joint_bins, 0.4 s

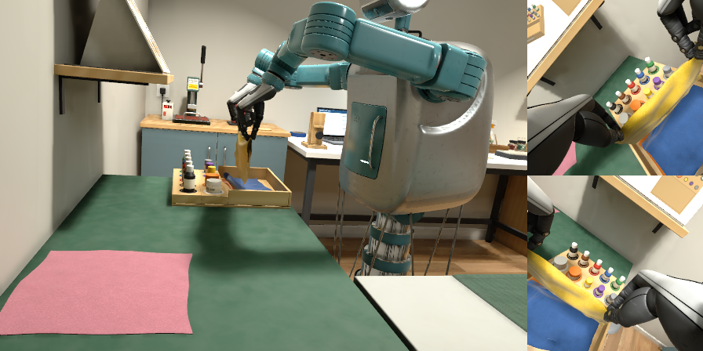R joints 86 69 -74 132 68 -79 70, 432 -246 992, -16 14 -98, 98 -7 -17, 0, tips 15 40 125, 16 54 126, 6 45 63. L joints 109 4 -98 102 72 -86 94, 437 -55 992, -16 7 -99, -98 8 16, 0, tips 16 -49 123, 15 -63 125, 7 -45 63. Torso joints 288. Base. Camera 672 1003 1131, -25 -94 -22, -97 23 9

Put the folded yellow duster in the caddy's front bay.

119 120 124 113 106 142 124 0 128 128 128 128 128 128 128 128 128 122 127 120 114 110 138 121 1 128 128 128 128 128 128 128 128 128 128 128 128 128
